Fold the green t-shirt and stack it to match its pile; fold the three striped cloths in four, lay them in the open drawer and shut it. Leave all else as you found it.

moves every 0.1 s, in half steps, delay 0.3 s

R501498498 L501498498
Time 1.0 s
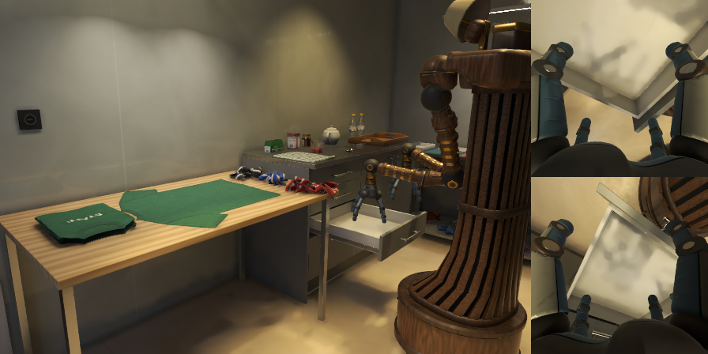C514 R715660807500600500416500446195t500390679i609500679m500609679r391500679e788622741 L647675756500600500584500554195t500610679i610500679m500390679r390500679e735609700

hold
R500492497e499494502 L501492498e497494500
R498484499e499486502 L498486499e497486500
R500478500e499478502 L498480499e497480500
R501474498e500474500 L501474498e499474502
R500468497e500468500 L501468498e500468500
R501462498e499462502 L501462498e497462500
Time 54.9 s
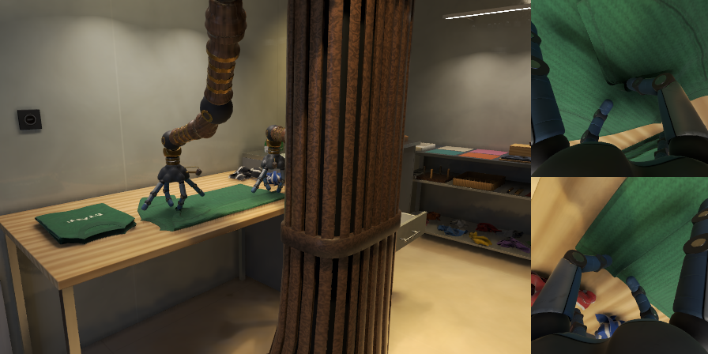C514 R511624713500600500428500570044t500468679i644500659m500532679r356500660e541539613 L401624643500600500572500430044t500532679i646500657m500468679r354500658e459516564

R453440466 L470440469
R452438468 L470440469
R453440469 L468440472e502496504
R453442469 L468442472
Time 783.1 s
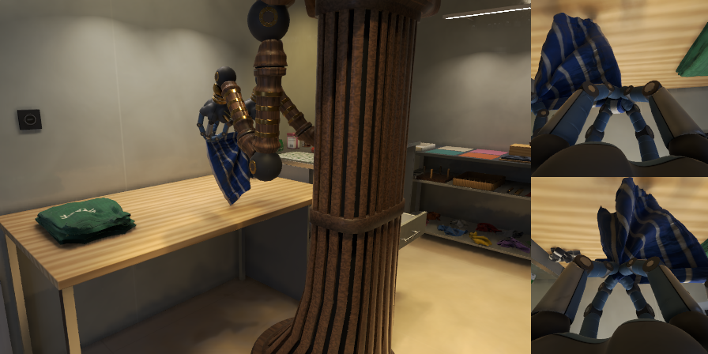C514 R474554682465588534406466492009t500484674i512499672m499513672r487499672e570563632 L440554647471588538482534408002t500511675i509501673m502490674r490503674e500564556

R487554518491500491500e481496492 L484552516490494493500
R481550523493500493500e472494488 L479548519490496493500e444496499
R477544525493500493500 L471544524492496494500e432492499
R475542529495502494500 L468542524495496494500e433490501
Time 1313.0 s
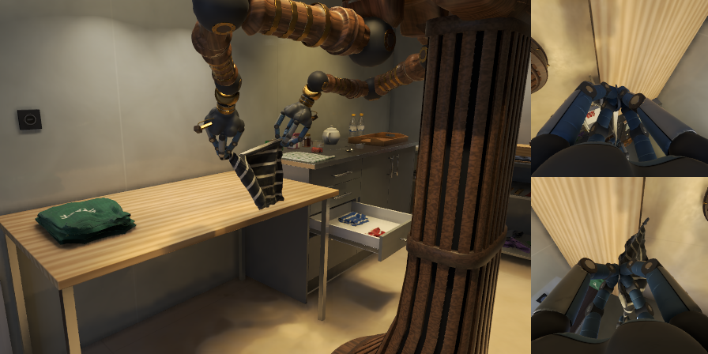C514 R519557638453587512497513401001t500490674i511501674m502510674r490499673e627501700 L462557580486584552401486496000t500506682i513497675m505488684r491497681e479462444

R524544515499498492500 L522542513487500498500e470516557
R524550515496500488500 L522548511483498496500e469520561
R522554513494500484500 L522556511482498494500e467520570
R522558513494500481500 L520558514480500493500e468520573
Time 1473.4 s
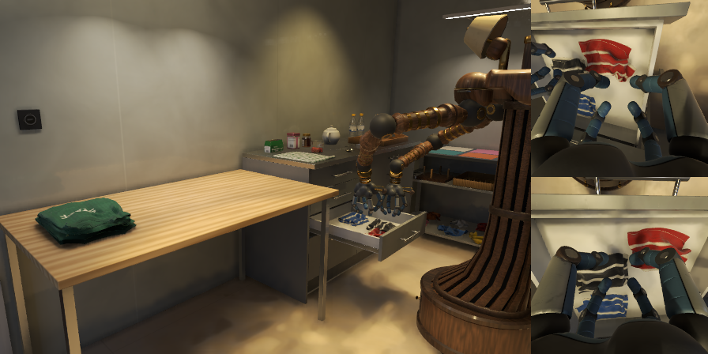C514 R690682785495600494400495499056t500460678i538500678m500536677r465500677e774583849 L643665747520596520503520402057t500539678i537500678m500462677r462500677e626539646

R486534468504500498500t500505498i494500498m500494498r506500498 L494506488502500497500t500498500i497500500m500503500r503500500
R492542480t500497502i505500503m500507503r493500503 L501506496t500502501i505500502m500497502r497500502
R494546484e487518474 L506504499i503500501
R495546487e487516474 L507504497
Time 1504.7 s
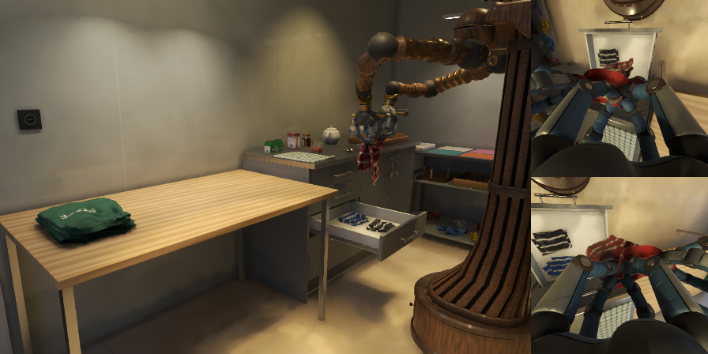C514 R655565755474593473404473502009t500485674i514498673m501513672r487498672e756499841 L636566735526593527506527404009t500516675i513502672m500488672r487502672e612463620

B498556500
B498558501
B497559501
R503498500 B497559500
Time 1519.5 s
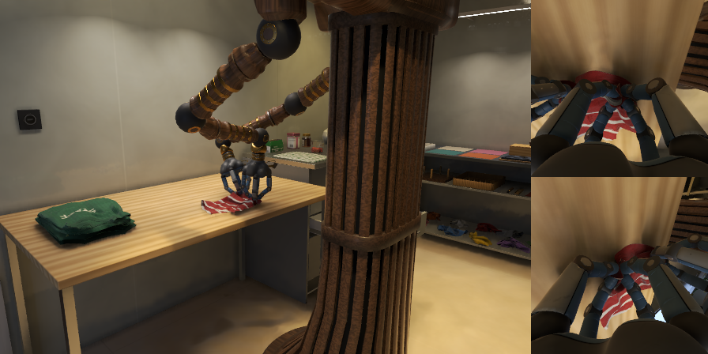C514 R471624689534582454484457411008t500485674i514498673m501513672r487498673e537518695 L488624669493600502599508493009t500517675i513502672m500487672r488502672e434526585

R511506505 L510508507
L504502501501500498500
Rm499470478 L500498497
hold
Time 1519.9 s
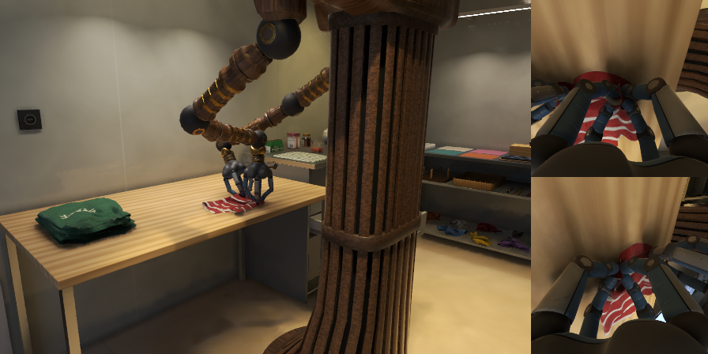C514 R474627692538581455484458411008t500485674i514498673m501513672r487499673e534518692 L492627672499600499600501493009t500517675i513502672m500487672r488502672e438528587

hold
Rt500521485
Rt500518487i472502480m499473481r527502480
R504494498t500507495i487502492m499488493r513502492
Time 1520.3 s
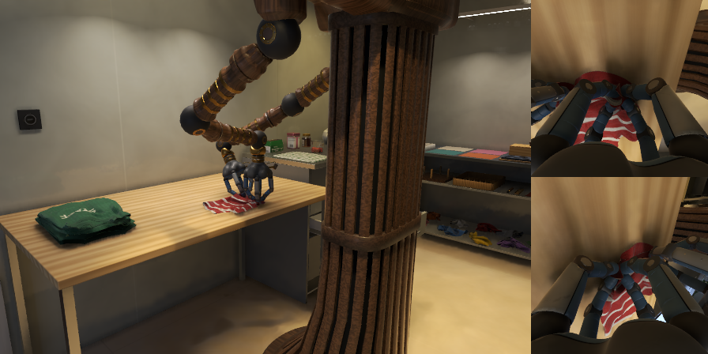C514 R474627692538581456484459410008t500485674i514498673m501513672r487498673e533518691 L492627672500600500600500493009t500517675i513502672m500487672r488502672e438529587

R502492497t500491503i508502503m500509504r491502503
R501492498t500483505i518502506m500520507r480502506
R501490498m499519507r481502506
R502490497t500486503i517500504m499518504r482500504
R502492497i509500501m500509501r491500501
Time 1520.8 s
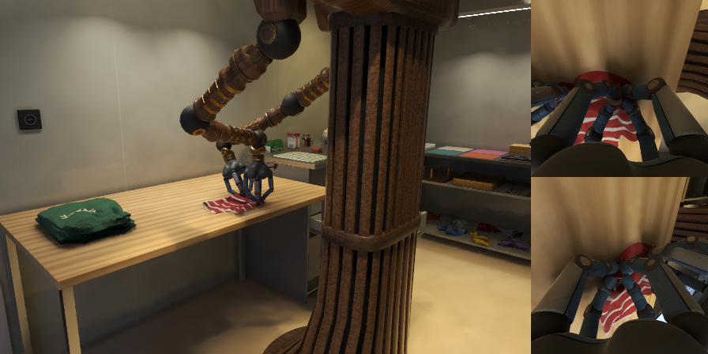C514 R474627692538581456484459410015t500481675i517499674m501516674r484499674e534518692 L492627672500600500600500493009t500517675i513502672m500488672r488502672e438529587

Rt500497500m500504500r496500500
hold
hold
hold
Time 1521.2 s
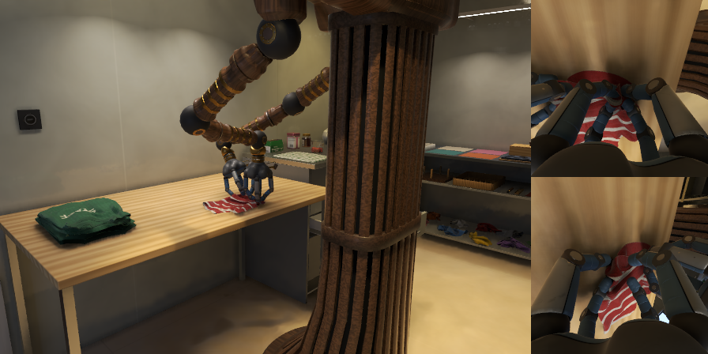C514 R474625692538581456484459410052t500464679i535500679m500536679r464500679e534518693 L492627672500600500600500493009t500517675i513502672m500488672r488502672e438529587

hold
R503496495
hold
hold
R502498497
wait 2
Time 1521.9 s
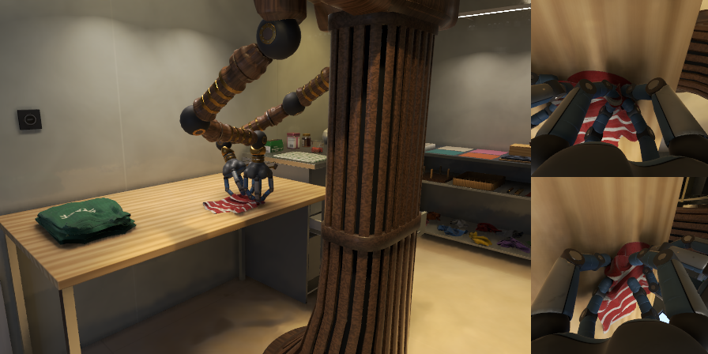C514 R474625692538581456484459410052t500464679i536500679m500536679r464500679e535517693 L492627672500600500600500493009t500517675i513502672m500488672r488502672e438529587

R498476503502500501500
R494454508503500502500
R494446513503500502500
R497450510502502504500t500499500m500501500r499500500e507472522
R508454513503512507500
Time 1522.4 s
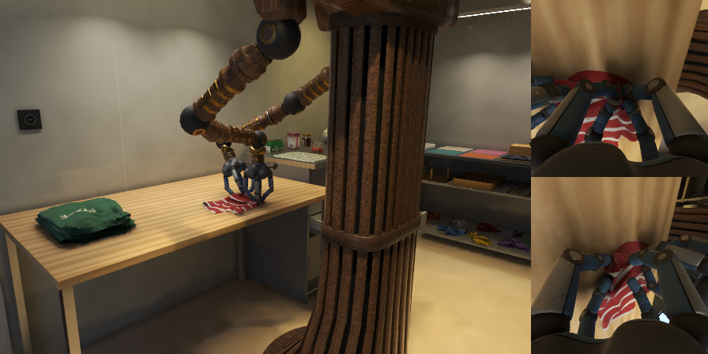C514 R474622693538582457484459410052t500464679i536500679m500536679r464500679e536517694 L492627672500600500600500493009t500517675i513502672m500488672r488502672e438529587

R521460512503524507500i501500500
R528464512501528508500t500499500
R529464511502528511500t500499500m500501500r499500500
R529464511503528510500i501500500
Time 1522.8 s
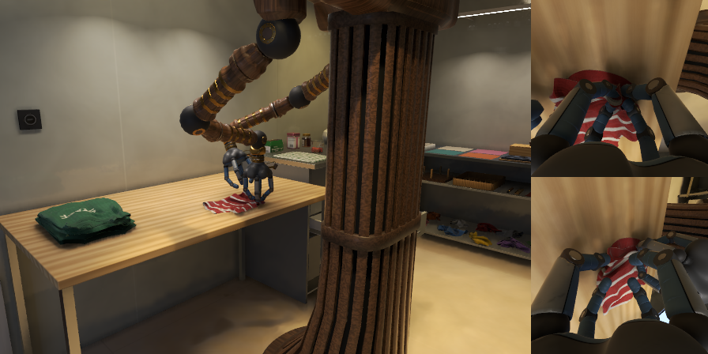C514 R473613696533584457482461410053t500464679i536500679m500536679r464500679e543510703 L492627672500600500600500493009t500517675i513502672m500488672r488502672e438528587

R526464511501528508500t500498500i502500500m500502500r498500500e575490529
R526466511501528508500t500499500e576490524
R526464511503528510500t500498500e579494519
R527464510503528510500t500499500e578496514
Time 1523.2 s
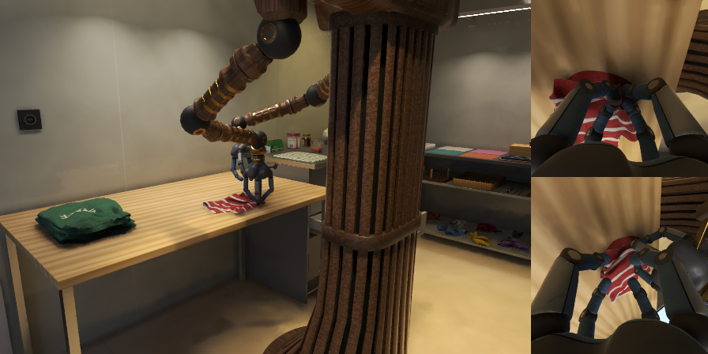C514 R480604699516587454464462415055t500463679i537500679m500537679r463500679e564508713 L492627672500600500600500493009t500517675i513502672m500488672r488502672e438529587

R527464510501528508500t500499500i501500500m500501500r499500500e576496510
R527466510500528510500e576496507
R525468510501526508500
R515478506501516506500
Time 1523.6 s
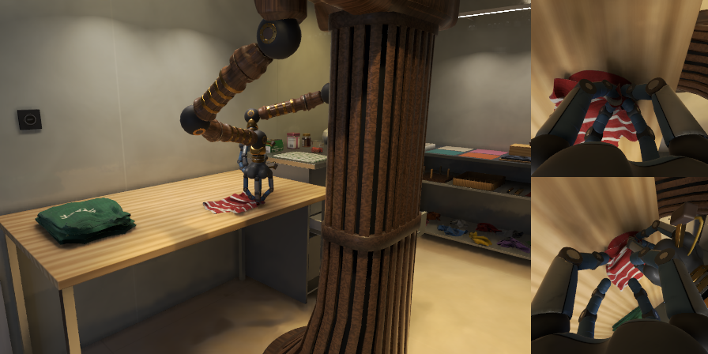C514 R485597702499589455449461424058t500461679i539500679m500539679r461500679e583505718 L492627672500600500600500493009t500517675i513502672m500488672r488502672e438529587

hold
hold
hold
hold
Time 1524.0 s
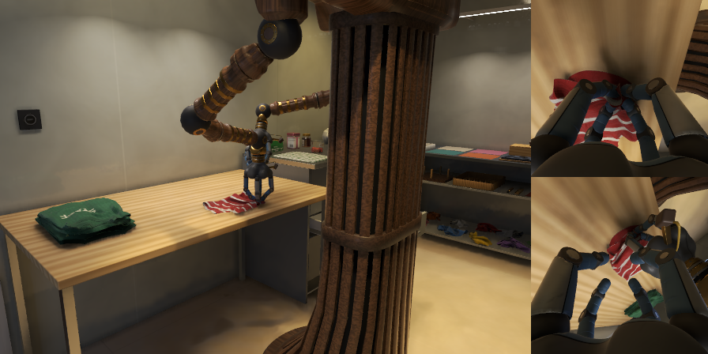C514 R489591704487589457440458432059t500461679i539500679m500539679r461500679e598504720 L492627672499600500600501493009t500517675i513502672m500488672r488502672e438529587

hold
L502504497e503496507
L501510496
L500508497
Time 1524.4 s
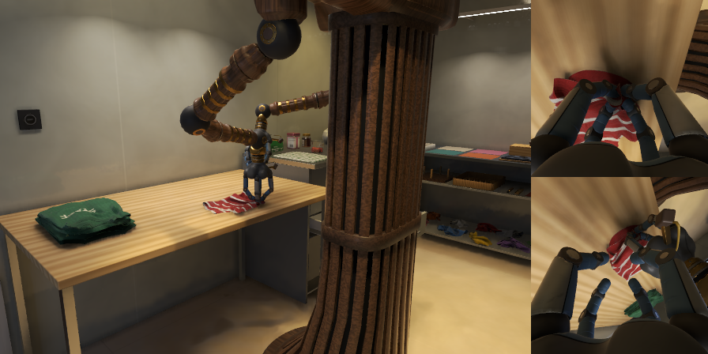C514 R488592704487589456440458432059t500461679i539500679m500539679r461500679e598504720 L492627672500600500600500493009t500517675i513502672m500488672r488502672e438529587

hold
hold
hold
hold
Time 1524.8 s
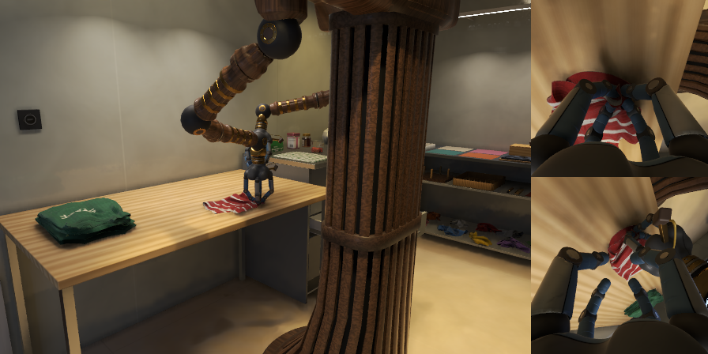C514 R489592704487589456440458432059t500461679i539500679m500539679r461500679e598504720 L492629672500600500600500493009t500517675i513502672m500488672r488502672e438529588

L498500496
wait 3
L500504497
L500506497
L500504497
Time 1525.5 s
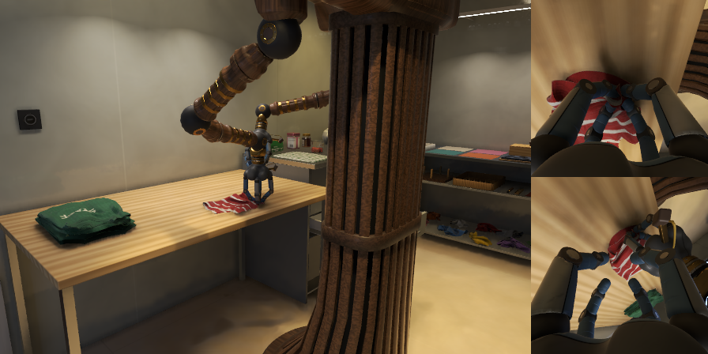C514 R489592704487589456440458432059t500461679i539500679m500539679r461500679e598504720 L492629672500600500600500493009t500517675i513502672m500488672r488502672e438529587

L500504497
hold
hold
hold
L500506497
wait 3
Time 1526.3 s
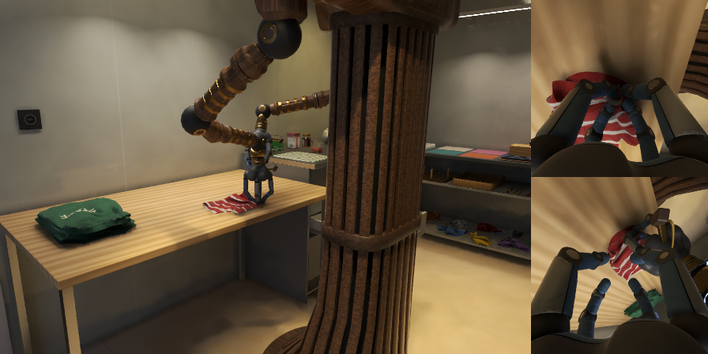C514 R489592704487589456440458432059t500461679i539500679m500539679r461500679e598504720 L492630672500600500600500493009t500517675i513502672m500487672r488502672e438529587

Lt500482488i475498483m500525483r524498483
Lt500486491i481498488m500520488r519498488
L501504496t500487492i483498489m501518489r517498489
L502504497t500494497i493498497m501508497r507498497
L505504496t500506502i508498504m500492504r491498504
L505502496t500510504i514498506m500486506r485498506
L505502496t500514504i518498506m500482506r482498506
L507502497t500515504i518499505m501482505r483499505
L508504496t500514503i517499504m501484504r485500504
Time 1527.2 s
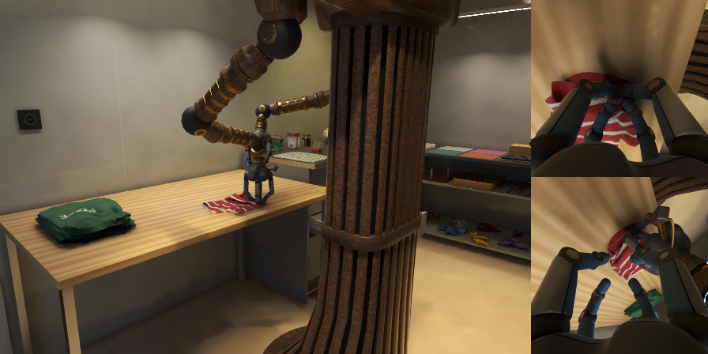C514 R489592704487589456440458432059t500461679i539500679m500539679r461500679e598504720 L492630672500600500600500493013t500518675i515501674m500485674r485501674e439529588

L507506497t500512503i516500504m501484504r486500504
L507506497t500512503i516500504m501484503r485501503
L507506497t500510502i514500503
L507508497t500510501i514501502m501487502r487501501
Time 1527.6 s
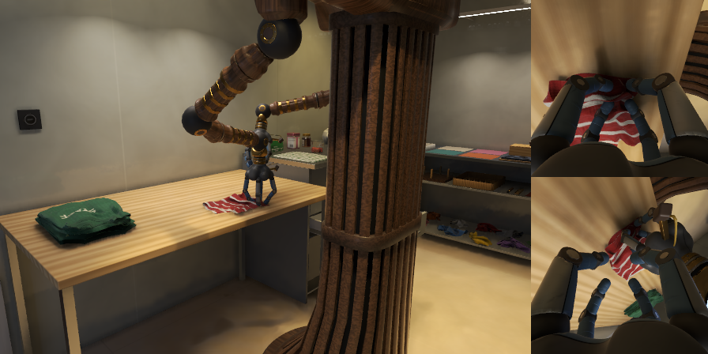C514 R489592704487589456440458432059t500461679i539500679m500539679r461500679e598504720 L493629672499600500600501493042t500532678i530499678m500470678r469499678e439529588

L507508497i512501502
L508506496t500509500i513501501m501489501r491501500
L507506497t500501500i510501502
R500498497 L507506497t500498499i511502501m501489501r494501500
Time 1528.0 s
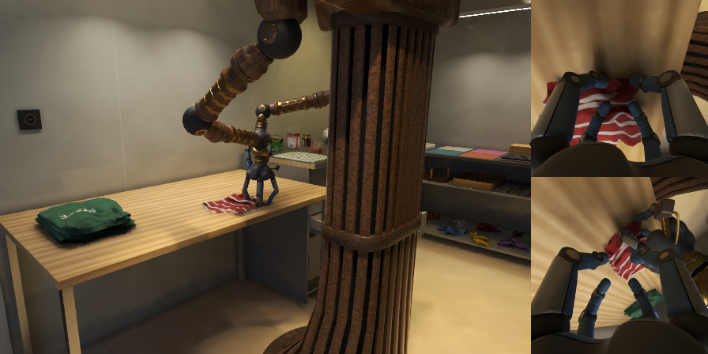C514 R489592704487589456440458432059t500461679i539500679m500539679r461500679e598504720 L494629672499600500600501493060t500540679i540499679m500460679r458500680e439529588

L507504497t500495499i508502501m501491501r496502500
L507504497t500499499i508502501m501492501r496502500
L506504499i505501501r500501500
L506504499i503501502m501496501r504499500
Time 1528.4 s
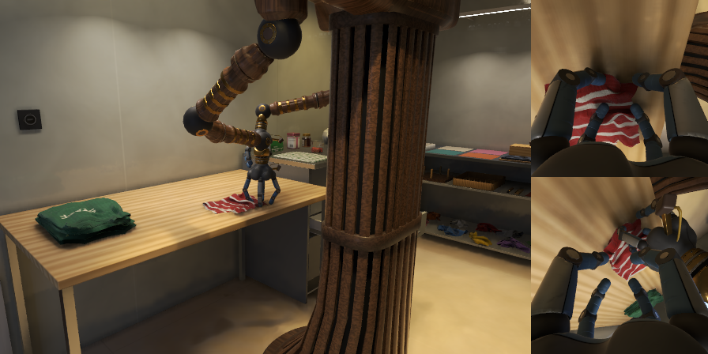C514 R489592704487589456440458432059t500461679i539500679m500539679r461500679e598504720 L496629672499600500600501493070t500544679i547499679m500454679r452499679e440530589

Li501501501m501498501r506499499
Li499502501m501500501
Li499502501m501501501r503500500
Li498502501m501502501
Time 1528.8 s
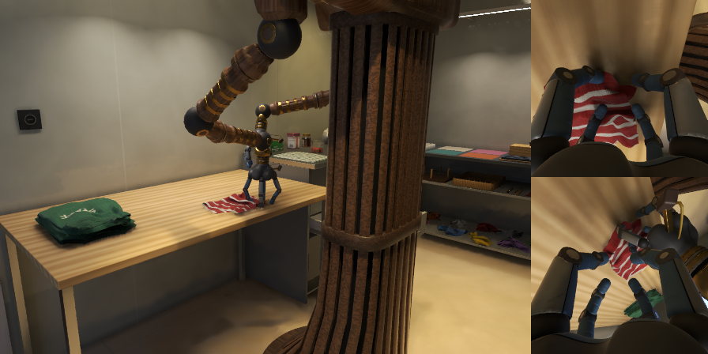C514 R489592704487589456440458432059t500461679i539500679m500539679r461500679e598504720 L497629672499600500600501493074t500544679i550499679m500450679r452500679e441530589

L502494497i497502501m501503501
L502470497i496501500m501503500e493484507
L501450498m501504500e484474508
L500440497i497499499m500503499
R503498495501504498500t500499500i501500500m500501500r499500500 L497446490498508499500t500501500i499499499m500501499r499500500
